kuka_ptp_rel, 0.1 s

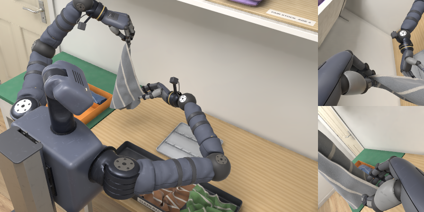R joints 78 37 -75 97 130 -37 27, 502 54 281, -53 78 -34, 83 56 0, 28, tips 15 25 124, 21 68 126, 4 69 126, -12 69 122, -28 72 109. L joints 107 41 -48 97 99 -85 -9, 490 125 514, 41 -11 -91, -33 91 -26, 0, tips 15 -47 124, 22 -54 127, 4 -48 124, -12 -47 122, -28 -49 109. Torso joints 624. Camera -437 -707 1183, 64 45 -62, 61 -79 5

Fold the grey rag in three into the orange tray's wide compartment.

R: GRIP(20.3)
R: SET_thumb({thumb_x 0.1, thumb_y 1.4, thumb_z 0.1})
R: SET_index({index_x 0.0, index_y -2.1, index_z 0.0})
R: SET_middle({middle_x 0.0, middle_y -2.3, middle_z 0.1})
R: SET_ring({ring_x 0.0, ring_y -1.8, ring_z 0.0})
R: SET_little({little_x 0.9, little_y -2.2, little_z 0.0})
L: GRIP(0.4)
